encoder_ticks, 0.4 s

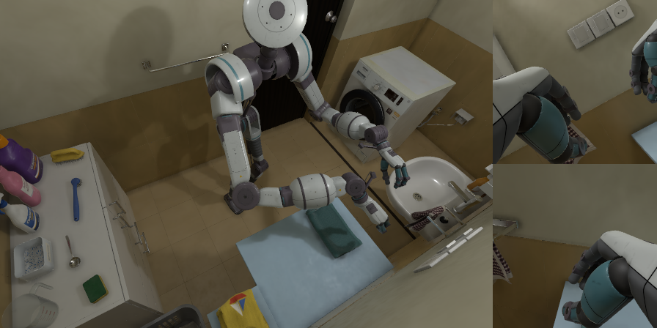R joints 69 24 -61 94 19 -67 88, 838 45 1009, 27 41 -87, 94 -31 14, 32, tips 21 32 153, 30 84 155, 6 85 155. L joints 30 30 -7 111 36 -43 4, 773 240 1051, 59 -25 -77, -74 19 -64, 31, tips 21 -33 153, 30 -84 155, 6 -84 154. Torso joints 535. Base. Camera 754 -751 2055, -40 41 -82, 64 76 6
2829,2323,1354,3116,2260,1285,3045,32,21,32,153,30,84,155,6,85,155,2387,2384,1969,3311,2456,1563,2088,31,21,-33,153,30,-84,155,6,-84,154,535,0,0,2048

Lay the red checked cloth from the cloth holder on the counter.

2814,2288,1376,3094,2210,1345,3107,33,21,31,154,30,84,155,6,85,154,2510,2393,1954,3169,2545,1509,2100,31,21,-32,153,30,-84,155,6,-84,154,535,0,0,2048
